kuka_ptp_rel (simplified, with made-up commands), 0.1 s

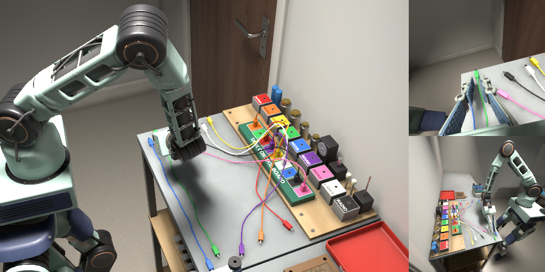R joints 28 47 16 127 58 48 14, 360 146 46, -7 82 -57, 100 9 0, 17. Torso joints 398. Base. Camera 159 -909 1009, 22 71 -67, 95 -30 0

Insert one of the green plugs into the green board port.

PTP_REL {A1 -0.22, A2 0.21, A3 0.29, A4 0.08, A5 0.46, A6 -0.43, A7 -0.18}
